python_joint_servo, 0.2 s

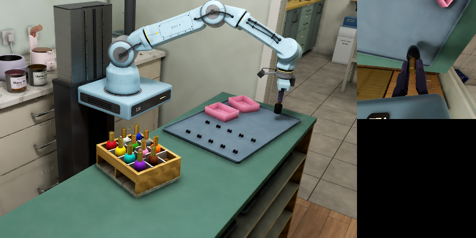R joints -30 58 -21 60 -2 77 -34, 685 234 985, 0 0 -100, -37 93 0, 14. Torso joints 580. Base. Camera 1105 -1252 1524, -47 78 -41, 84 54 7
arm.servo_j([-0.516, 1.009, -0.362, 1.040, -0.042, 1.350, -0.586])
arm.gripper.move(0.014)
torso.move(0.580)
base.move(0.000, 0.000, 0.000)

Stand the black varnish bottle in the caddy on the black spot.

arm.servo_j([-0.485, 0.936, -0.402, 1.191, 0.014, 1.273, -0.603])
arm.gripper.move(0.000)
